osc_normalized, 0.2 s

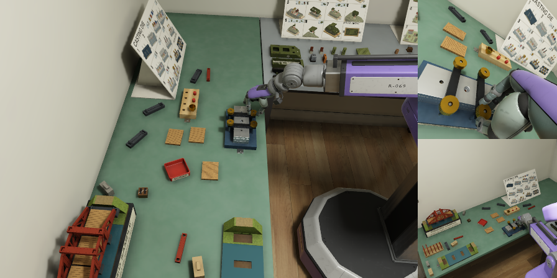R 636 -141 77, -1 1 -100, 92 -39 -1, 17, tips 15 31 121, 24 62 123, 6 63 122, -8 28 67, -17 30 58. Base. Camera 757 807 975, 3 -66 -75, -100 -7 2

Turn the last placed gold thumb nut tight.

[0.004, -0.001, 0.000, -0.003, -0.006, -0.505, 0.95, -0.006, -0.007, 0.006, 0.000, 0.000, 0.000, 0.000, 0.000, 0.000, 0.001, 0.003, -0.011, 0.000, 0.000, 0.000, 0.000, 0.000, 0.000]
